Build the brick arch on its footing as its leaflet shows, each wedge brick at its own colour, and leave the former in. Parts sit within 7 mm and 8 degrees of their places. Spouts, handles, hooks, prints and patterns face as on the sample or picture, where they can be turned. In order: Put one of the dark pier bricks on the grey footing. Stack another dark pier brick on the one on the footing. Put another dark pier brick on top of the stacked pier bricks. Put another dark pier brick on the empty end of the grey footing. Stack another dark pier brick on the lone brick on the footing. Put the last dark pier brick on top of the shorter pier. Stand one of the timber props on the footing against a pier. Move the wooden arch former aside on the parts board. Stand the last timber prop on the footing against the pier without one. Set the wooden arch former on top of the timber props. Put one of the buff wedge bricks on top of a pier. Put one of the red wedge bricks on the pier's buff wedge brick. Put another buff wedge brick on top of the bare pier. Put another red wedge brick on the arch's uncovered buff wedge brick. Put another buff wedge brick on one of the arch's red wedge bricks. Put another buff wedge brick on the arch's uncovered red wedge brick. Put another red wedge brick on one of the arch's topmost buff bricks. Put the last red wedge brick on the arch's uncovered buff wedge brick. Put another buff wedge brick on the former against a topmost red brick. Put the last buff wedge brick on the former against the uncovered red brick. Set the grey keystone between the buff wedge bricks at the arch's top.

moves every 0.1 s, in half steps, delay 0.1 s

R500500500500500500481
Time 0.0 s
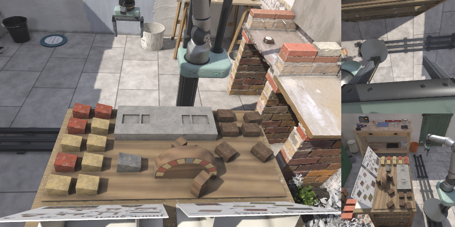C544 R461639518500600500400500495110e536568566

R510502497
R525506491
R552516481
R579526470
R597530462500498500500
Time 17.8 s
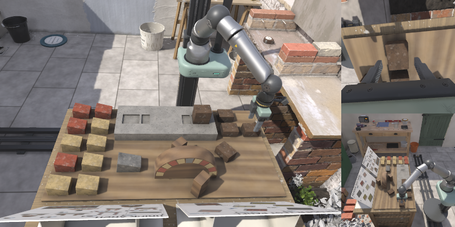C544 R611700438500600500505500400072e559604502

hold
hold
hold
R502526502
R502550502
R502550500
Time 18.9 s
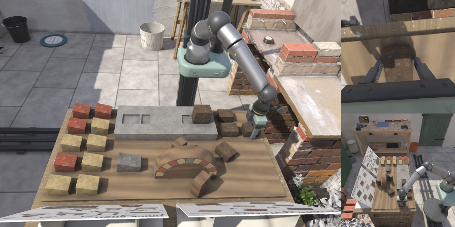C544 R611711438500600499505499400072e560609499

hold
hold
R500500500500500500460
R500500500500500500490
R500500500500500500490
R500500500500500500490
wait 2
R500480500
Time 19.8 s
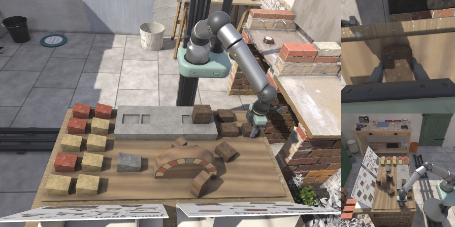C544 R611712438500600500505500400056e560609499

R498454500
R494418501
R484390502
R454388505e460450540
R425406510e444450544
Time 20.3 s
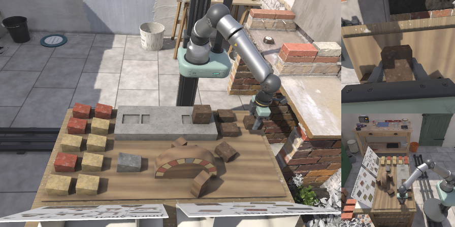C544 R608692439500600499505499400056e555598507

R397428510e441452550
R385444514
R379456514
R377462514
R379462514
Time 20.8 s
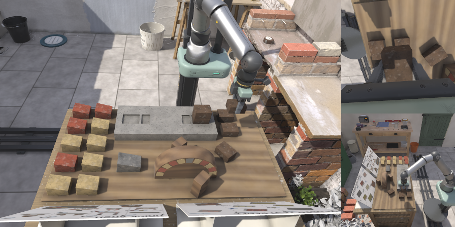C544 R578675442500600499505499400056e539587521

R383464512
R399484512
R423508510
R458520504
R486522501
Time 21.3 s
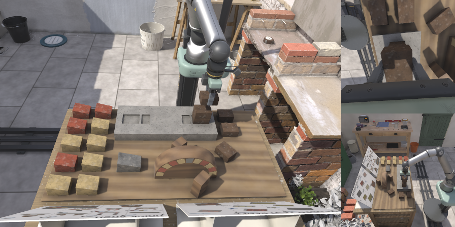C544 R551672445500600500505500400056e531584529

R498514500
hold
hold
hold
R502512498
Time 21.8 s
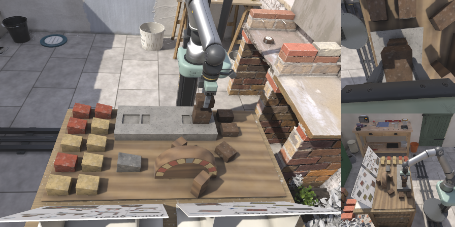C544 R550675445500600500505500400056e531584528

R502526498
R500528498
R500522502
R500514502e491506493
R500506500
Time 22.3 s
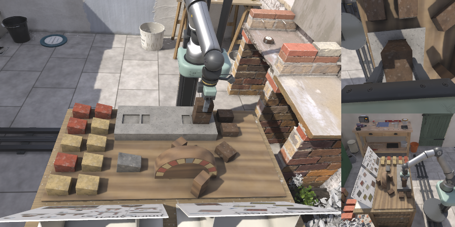C544 R551681445500600500505500400056e529586526

hold
hold
hold
hold
R500500500500500500516
hold
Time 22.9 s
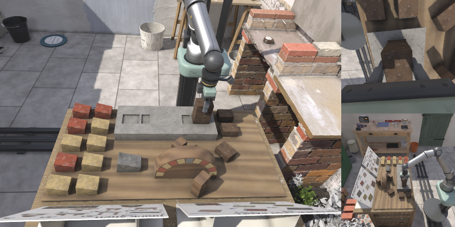C544 R550681445500600500505500400071e529587525

hold
hold
R500492500
R500476500
R502446502
R504414502
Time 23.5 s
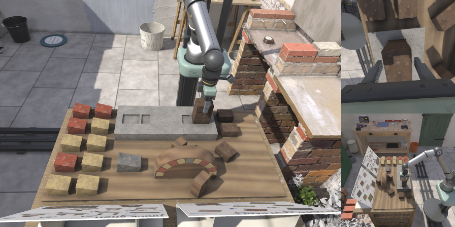C544 R550677445500600500505500400072e530585527

R527426513
R565474532
R593520543
R595548545
R587568542
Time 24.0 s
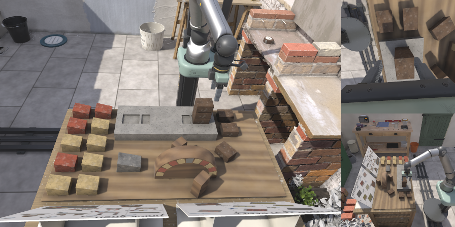C544 R566669452500600499505499400072e538579532

R576582537
R561592530502498500500
R542600520
R523590512e502532456
R511562507
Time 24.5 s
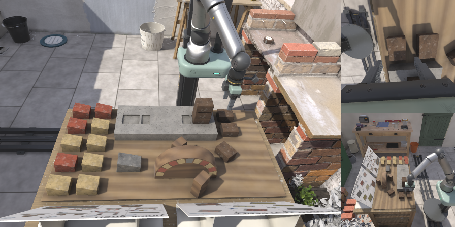C544 R583694460499600501506501400072e542585522

R502532502
R500512500
hold
R500500500
hold
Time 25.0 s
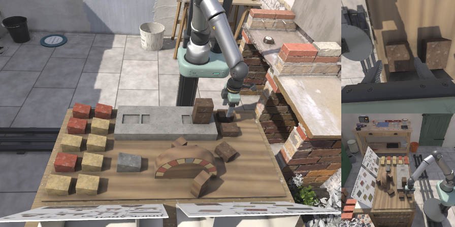C544 R583700461500600500506500400072e542587520

R500514500
R502538500500502498500
R502548498
R500542498
R500530500
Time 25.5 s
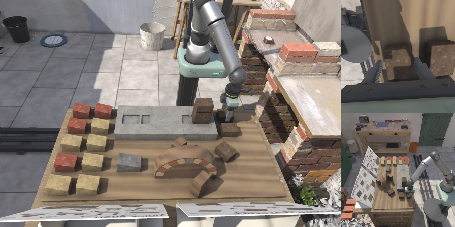C544 R584709461500600500505500400072e543591515

R500516500
R500504500498500500460
R500502500498500500460
R500502500500500500460
R500502500500500500490
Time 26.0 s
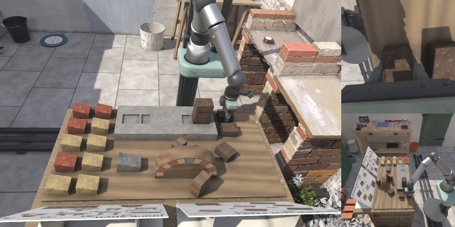C544 R584711461501600500505500400056e543592514

R500502500500500500490
R500502500500500500490
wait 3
R500484500
R498462502
R494428505
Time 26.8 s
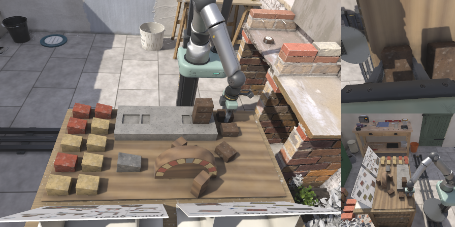C544 R584709461500600500505500400056e543590517

R489402509
R464400526
R440412544
R425426556
R415438559
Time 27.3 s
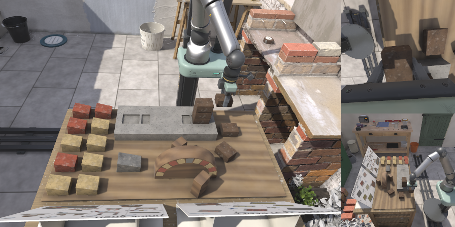C544 R574685468501600499505499400056e540575539

R402450548
R393462533
R385472518
R382480506
R381488496e461506508
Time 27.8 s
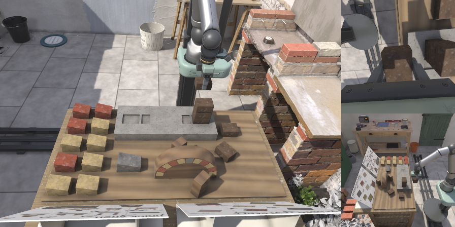C544 R545674478501600500505500400056e538570556

R380492488e449514495
R380496482
R383500478
R384504469
R386508463
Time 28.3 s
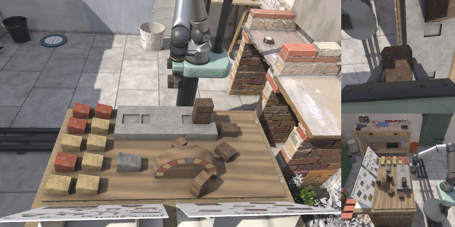C544 R512673473501600500505500400056e523575552

R391512455
R396518446
R407524433500500500500
R416530422
R425536415
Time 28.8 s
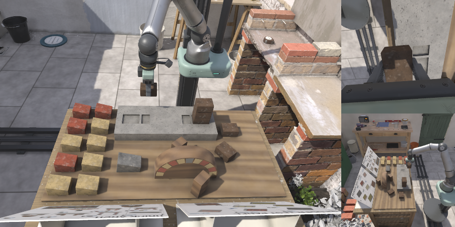C544 R483679458501600500505500400056e505592538

R433540416
R453548434
R472554459
R490542481
R499526492
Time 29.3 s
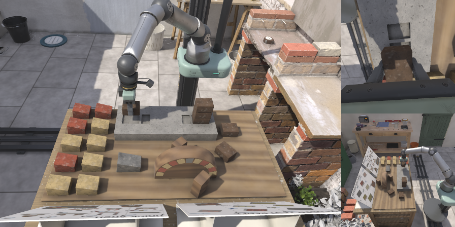C544 R469692442501600500505500400056e498610524

R502510498
R502502500
hold
hold
R500510498
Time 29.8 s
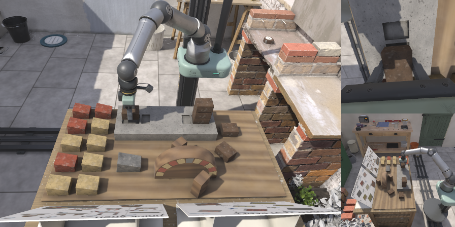C544 R469694441501600500505500400056e498610523

R500522496500500502500
R500524498
R502518500
R500512500
R502510500
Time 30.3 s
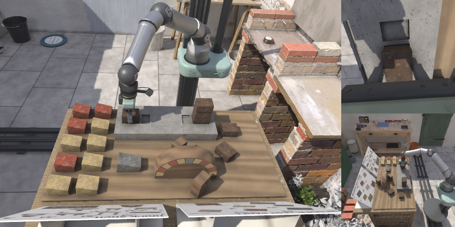C544 R469700441500600500505500400056e497612522

R502506500
R500504500
hold
hold
R500500500500500500516
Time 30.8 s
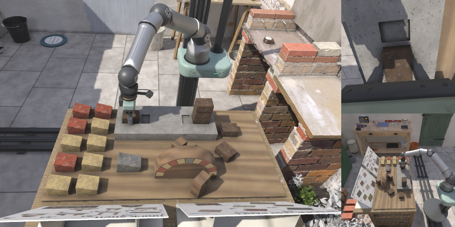C544 R469701441500600500505500400056e497613522

hold
hold
hold
R500498500
R500482500
R502460500e501488510
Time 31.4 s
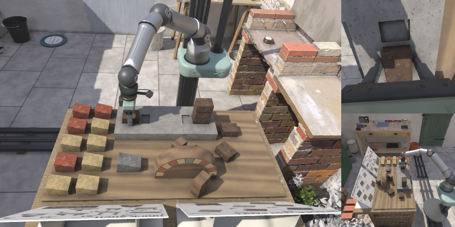C544 R469701441500600500505500400072e497612522

R508428499500502500500
R520408494500506500500
R562424480498516498500
R599458466498524496500
R617480462498530496500
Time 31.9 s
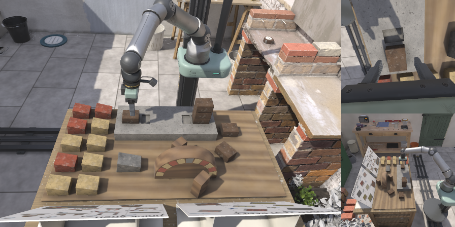C544 R479682438501600499496499400072e505604523

R619490462498532496500
R621496462498532496500
R621500460498532496500
R619500462498532496500
R619502462497532494500
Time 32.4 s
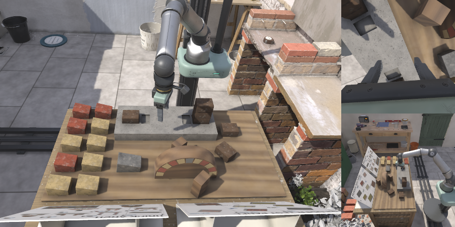C544 R512680427503600496466497406072e520599516

R619504460497532494500
R619508460497532494500e549510467
R621514462497532494500e549514467
R617518462497534494500
R617524460499532494500
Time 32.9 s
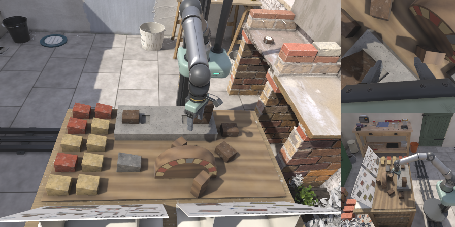C544 R545683416507599492438498421072e534602507

R613536461499530494500
R601554462497524494500
R583564468498516496500
R550558479500508498500
R523544490
